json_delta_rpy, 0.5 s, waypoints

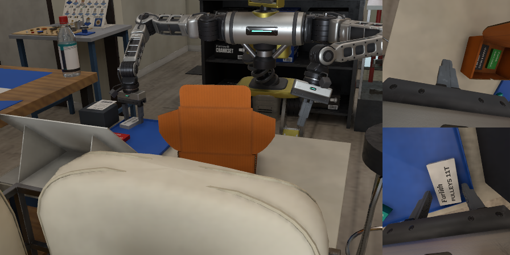R 263 -489 25, 0 0 -100, -21 -98 0, 65. L 458 190 151, 29 -21 -93, 12 -96 26, 0. Base. Camera 1684 283 640, -87 -32 -38, -33 94 -4

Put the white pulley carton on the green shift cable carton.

{"right": {"position": {"x": -0.8, "y": -3.5, "z": -3.7}, "rotation": {"roll": -0.1, "pitch": -0.1, "yaw": -0.1}, "grip": 0.36}, "left": {"position": {"x": 0.0, "y": 0.1, "z": 0.1}}}
